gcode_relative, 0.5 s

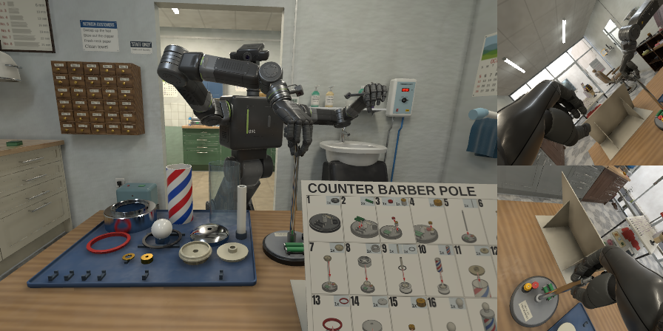R 553 -162 295, 0 0 -100, 99 14 0, 6, tips 15 36 124, 24 56 125, 7 58 126, -10 40 64, -21 39 58. L 442 268 426, 48 -51 -71, -39 60 -69, 16, tips 15 -31 124, 21 -62 125, 4 -62 126, -12 -62 122, -28 -65 109. Base. Camera 1067 -584 397, -86 46 -22, 47 88 2

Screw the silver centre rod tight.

T1 G91 G1 X0.6 Y1.1 Z0.3 A0.1 B0.2 C-55.2 S0.0
T1 M100 (thumb) 0.6 2.1 -0.6
T1 M100 (index) -0.8 -1.9 -0.3
T1 M100 (middle) -0.8 -2.2 -0.8
T1 M100 (ring) 0.2 -0.3 -5.2
T1 M100 (little) 0.4 0.5 -4.1
T2 G91 G1 X-0.1 Y0.8 Z-0.1
